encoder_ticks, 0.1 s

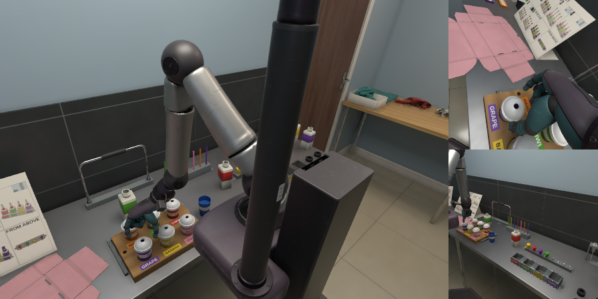R joints -23 43 1 131 -46 -34 23, 345 232 136, -14 11 -98, 63 78 0, 47, tips 15 4 124, 15 89 125, 6 44 74, -10 42 65, -22 41 58. Torso joints 815. Base. Camera -253 426 828, 64 -57 -52, -64 -77 5
1789,2541,2057,3537,1521,1664,2308,47,15,4,124,15,89,125,6,44,74,-10,42,65,-22,41,58,815,0,0,2048

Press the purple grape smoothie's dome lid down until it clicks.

1808,2539,2069,3536,1503,1668,2338,47,14,5,124,15,89,125,6,44,73,-10,41,65,-22,40,58,815,0,0,2048
